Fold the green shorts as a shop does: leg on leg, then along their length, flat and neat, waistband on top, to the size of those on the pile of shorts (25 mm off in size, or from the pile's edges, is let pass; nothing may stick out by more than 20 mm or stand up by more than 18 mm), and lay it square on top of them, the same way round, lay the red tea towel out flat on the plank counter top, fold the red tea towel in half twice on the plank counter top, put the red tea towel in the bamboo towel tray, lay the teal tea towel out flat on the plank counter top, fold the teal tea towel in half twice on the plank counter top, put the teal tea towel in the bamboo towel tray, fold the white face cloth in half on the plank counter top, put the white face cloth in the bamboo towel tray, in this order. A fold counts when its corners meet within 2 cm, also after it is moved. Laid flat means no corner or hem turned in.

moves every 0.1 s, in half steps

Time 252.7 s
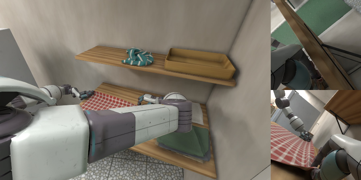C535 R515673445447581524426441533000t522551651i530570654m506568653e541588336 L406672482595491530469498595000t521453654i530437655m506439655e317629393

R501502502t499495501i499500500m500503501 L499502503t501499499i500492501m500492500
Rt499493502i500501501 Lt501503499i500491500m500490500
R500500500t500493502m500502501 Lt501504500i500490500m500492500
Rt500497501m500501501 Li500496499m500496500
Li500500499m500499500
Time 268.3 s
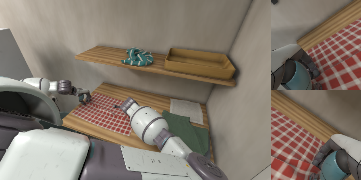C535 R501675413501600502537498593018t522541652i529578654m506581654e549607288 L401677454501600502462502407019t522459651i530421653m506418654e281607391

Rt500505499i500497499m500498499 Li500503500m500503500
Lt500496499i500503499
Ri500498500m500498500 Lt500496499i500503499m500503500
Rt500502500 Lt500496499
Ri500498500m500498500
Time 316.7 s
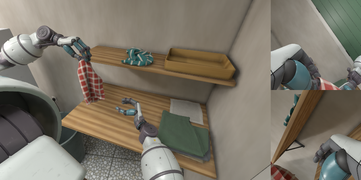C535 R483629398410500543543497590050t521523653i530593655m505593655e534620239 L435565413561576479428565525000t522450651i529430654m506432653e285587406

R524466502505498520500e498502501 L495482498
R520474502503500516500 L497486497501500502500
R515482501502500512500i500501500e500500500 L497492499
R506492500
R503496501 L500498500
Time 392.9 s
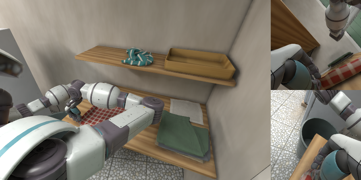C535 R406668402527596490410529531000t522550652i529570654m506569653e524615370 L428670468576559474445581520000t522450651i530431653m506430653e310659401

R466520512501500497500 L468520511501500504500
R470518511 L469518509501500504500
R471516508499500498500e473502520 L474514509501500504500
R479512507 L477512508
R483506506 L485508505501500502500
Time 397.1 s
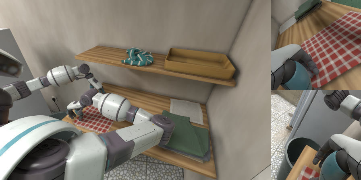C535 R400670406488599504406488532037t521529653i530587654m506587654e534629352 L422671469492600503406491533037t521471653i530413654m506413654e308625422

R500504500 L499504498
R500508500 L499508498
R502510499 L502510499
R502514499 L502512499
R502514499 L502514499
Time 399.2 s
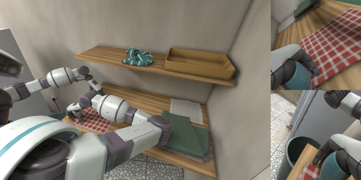C535 R398674407489599504406488532038t522528653i530587654m506587654e533631353 L420675470492600503406492533038t521471653i530412655m506413655e307627421

R492504503 L491504503
R494504502t500501500
R496504501 L497502503
R496504501t500502500
Lm500500499
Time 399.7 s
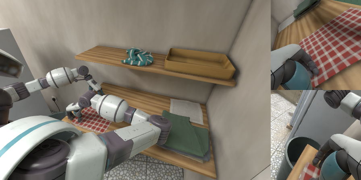C535 R397674407489599504406488532038t521529653i530587654m506587654e531632354 L419675470492600503406492533037t521471653i530413654m506413655e306627420

hold
L498502501
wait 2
R500492500 L502490499m500500501
R502480499t500501501 L502480499
R506474498500500500500 L506474498
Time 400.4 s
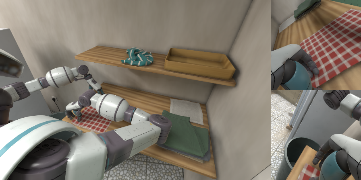C535 R397671407489599504406488532036t522530654i530587654m506587654e532631354 L419673470492600503406491533037t521471653i530413654m506413655e306627421

R511476494499500498500t500498500i500501500m500501500 L511476496499500498500t501501500i500499500m500499500
R524482490499500496500 L525480491499500496500
R537488485498500494500t500499499 L538488489498500494500t500502500i500498500e520498508
R553492482498500494500t500499500i500501500m500501500 L554492484498500494500t500501500
R562494478498500494500t500498500i500502500m500501500 L563494480498500494500t500501500m500499500
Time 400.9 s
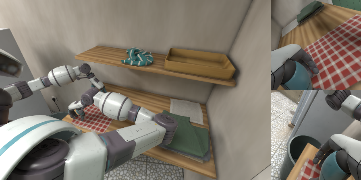C535 R406668404493600503406492533040t521528653i530588654m506588654e537627350 L428669467496600502406495533040t521472653i530411654m506412655e310626422

R569496474495500493500m500501500e546470456 L572496475498500494500i500499500
R571496473495500493500m500501500e547466452 L574498476498500494500t500502500i500499500m500498500
R572498475497500492500t500499500i500501500m500501500 L572498477498500494500m500499500
R568498476498500494500m500501500 L569498478498500494500t500501500
R564502478 L564502478
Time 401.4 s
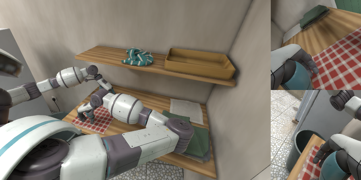C535 R425667397498600501406498533043t521526653i530590654m506590654e549620337 L447668461500600500406500533043t521474653i530410654m506410655e323629425

R562502476 L563502480e543502508
R562504476 L561502481
R560504479499500498500 L559504482
R560508479 L559508480
R559508480e526478442 L559508482
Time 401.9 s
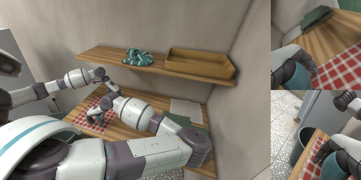C535 R441668391499600501406498533043t521526653i530590654m506590654e557616320 L463669456500600500406500533043t521474653i530410654m506410655e335630426

R554508479e523478445 L554510484
R547508484e519482451 L547508484
R537508485 L536508488
R526506491 L526506491
R513504495 L513504495
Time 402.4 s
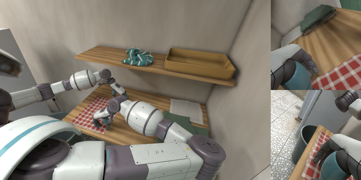C535 R451670387499600501406498533043t521526653i530590654m506590654e562612308 L473671453500600500406500533043t521474653i530410654m506410655e344631427

hold
hold
hold
R498500501i500499500 L499502503m500501500
R494500502t500502500m500498500 L499502503t500499500i500501500m500502500
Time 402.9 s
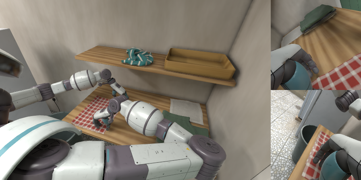C535 R450670387499600501406499533043t521526653i530590654m506590654e562612308 L473671453500600500406500533043t521474653i530410654m506411655e345632427

R491502503t500503500m500499500 L497504503t500497500
R488504502t501507499i500497500m500498500 L495504504t501494499i500504499m500502499
R486508503t500502500m500498500 L495506504t500498500i500502500m500502500
R488508502t500502500i500499500m500499500 L497508503i500500501m500501500
R492510501t500505499i500497499m500498499 L497510503t500497500i500502500m500502500
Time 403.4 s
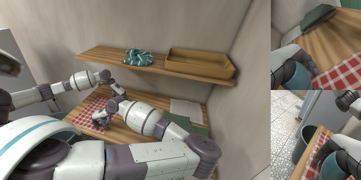C535 R447672388499600501406499533035t522531653i530587654m506587654e561613311 L472673454500600500406500533037t522471653i530413655m506413654e344632426

R494510500t500499500i500501500m499500500 L499510503t500499500i500502500
R496510501t500502500i500498500m500499500 L499510503t500499500
R498512501t500505499i500496500m500498500 L500512500t500495499i500504499m500502499
R500512500t501510498i500493499m501496499 L500512500t500501500i501500500m500500501
R499512498t500497500i500501500m500501500 L502512499t500497500i500502500m500501500
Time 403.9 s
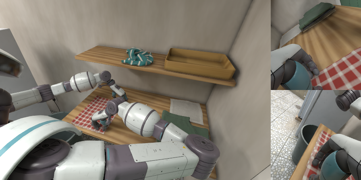C535 R447675388499600501406499533023t522539652i530581654m506584654e560615311 L472676454500600500406500533031t522467652i530416654m506415655e344634426

R500510500i500503501m500500501 L500508500t500494499i500504499m500502499
R500508500t499493502m500501501 L499510498m500503499
Ri500504501 Lt500497500i500502500
Ri500505501 Lt500500501i500499501
Rt500498500i500506501 Lt500502501
Lm500500501
Rt499500500i500503501m500499500
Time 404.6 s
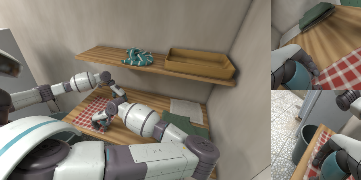C535 R447675388499600501406498533031t521532653i530582654m506585654e560615311 L472676454500600500406500533024t521463652i530420654m506418654e344634426

Rt500503500i500501501 L499510503
R499508503t500507499i500498500m500498499 L497510503t500503501i500498501
R497508503t501512498i500495499m500496499 L494510502
R497508503t501511498i500495499 L494510502t500502501m500501500
R499508503m500497499 L494510502t500500501
R499506503t500504499i500496500m500497500 L494510502t500495499i500503499m500502499
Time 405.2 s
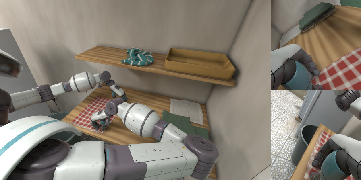C535 R446675388498600501406498533014t522544651i529578653m506581653e560616312 L471676454501600500406501533024t522463653i530418654m506419654e343634426

Rt500503499 L494512502t501491498i500507499m500504499
R499506503m500498500 Lt501490497i500508498m500504499e494496502
R499508503t500503500i500497500m500498500 L496510501t501493498
Rm500498500 L495508504t500496499i500503499m500502500
R501506502t500502500i500498500m500498500 L495508504i500502500
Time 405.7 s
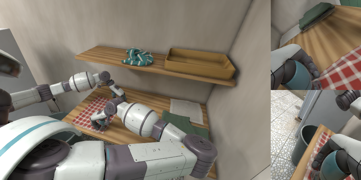C535 R445675389498600501406498533006t523548651i529573653m506577653e559616313 L470676455501600500406501533008t523453650i530426652m506423653e342633426

R499506503t500502500i500497500m500498500 L494508502t500498500
Rt500502500m500498500 L494508502i500502500m500501500
R498508501t500503500m500498500 Lt500498500i500502500m500502500
R498508501t500503499i500498499m500498500 L495508504i500502500
R499506503t500503499i500498500m500498500 L495508504t500498500i500502500m500502500
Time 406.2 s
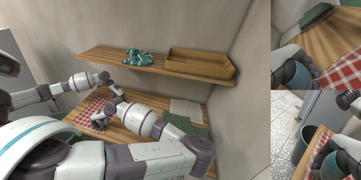C535 R444675389498600501406498533000t523551651i529570652m506574653e559617314 L469676455501600500406501533004t523450650i530428653m506425653e342633426

R499506503i500498500m500498500 L492508503i500503500m500502500
R499506503 L492508503t500498500
R498506501t500502500 Lt500497500i500503500m500502500
R499506503i500499500m500499500 L495508504t500497499i500503499
R499506503t500503499 Lt500497499i500504499m500503500
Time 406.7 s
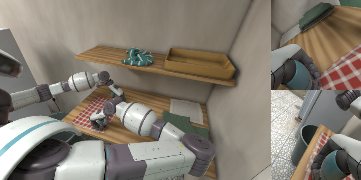C535 R443675389499600501406498533000t522551651i529568652m506571653e559617314 L469676455501600500406501533001t523449651i530429653m506427654e341633426

Rt500504499i500499500m500499500 Lt500496499
Rm500499500
Ri500499500 Li500504499m500502499
Rm500499500 L496510501i500505499
R501504502499500503500i500498500
R503500501m500499500 Lt500495499
R504496499502500506500 Lm500502499
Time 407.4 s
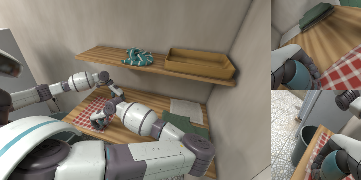C535 R443675389498600501406498533000t522552651i529568653m506570653e559617314 L468676455501600500406501533000t523450651i530430654m506429654e341633426

R506494498503500508500
R508494499t500499500i500501500m500501500 Lm500503499
R510498499501500502500t500494502i500503501m500502501 Li499506498
R510500499t500487502i500508501m500507501 Lt500494498
R509500497t500491502i500505501m500503501
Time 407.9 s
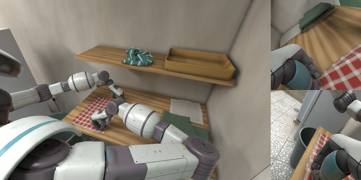C535 R445674389494600502406494533005t522546652i530571654m506573654e560616310 L468676455501600500406501533000t523449652i530429654m506429654e341633426

R509500497t500492501i500506501m500505501
R508500497t500497500i500502500m500502500
R506502500t500495500i500505500m500505500e503490497
Rt500493500i500507500m500507500
R503508501t500492500i500509500m500508500
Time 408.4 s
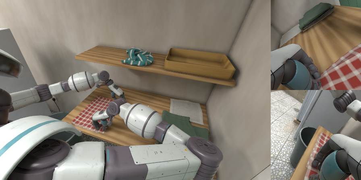C535 R447674388494600502406494533023t522536653i530580654m506580654e561614309 L468676455501600500406501533000t523449652i529429654m506429654e341633426

R500512500t500494500i500506500
R501512502
R501514502t500497501
Rt500497501
Rt500496501
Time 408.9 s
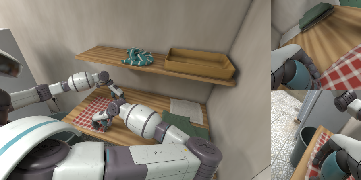C535 R447675388495600502406494533032t521533653i530586655m506585654e561615309 L468676455501600500406501533000t522449652i529429654m506429654e341633426

Rt500495501
hold
Rt500498501i500499500m500499500
R501514502t500501500i500498500
R499514503t500505499i500496499m500498499
R497514503t501510498i500493498m500497499
Rm500497499
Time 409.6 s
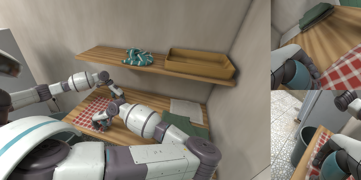C535 R447675388495600502406495533022t521538651i530580653m506583653e561615309 L468676455501600500406501533000t522449652i529429654m506429654e341633426

R497512503
R496510501t501504500i500498500m500498500
R494510502i500498500
Rt500502500i500498500m500498500
R497510503t500502500i500498500m500498500
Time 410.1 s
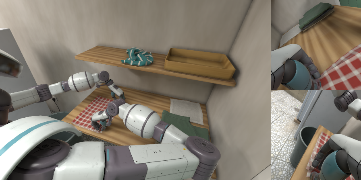C535 R446675388495600502406494533013t522544650i529576653m506580653e560616310 L468676455501600500406501533000t522449652i529429654m506429654e341633426

R497510503t500502500i500498500m500498500
R495508504t500502500i500498500m500498500
Rt500502500i500498500m500498500
R497510503t500503500i500498500m500498500
R497510503i500498500m500498500
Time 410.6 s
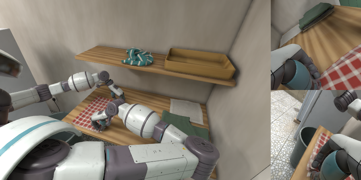C535 R445675389495600502406494533009t522546651i529574653m506577653e560616311 L468676455501600500406501533000t522449652i529429654m506429654e341633426

R495510504t500503500i500498500m500498500
Rt500503500i500498500m500498500
R496510501i500498500m500498500
R496510501t500503500i500498500m500498500
R494510502i500497500m500498500
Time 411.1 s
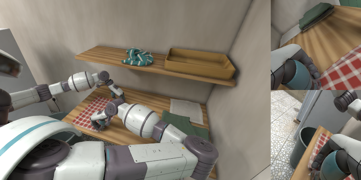C535 R444675389495600502406494533003t522548651i529571653m506574653e560616311 L468676455501600500406501533000t522449652i529429654m506429654e341633426

Rt500504499
R495510504i500497499m500498500
Rt501505499i500497499m500498500
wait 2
Rt501505499m500499500
hold
Ri500496499 L499510503
R498508501m500499499 L499508503500500500500
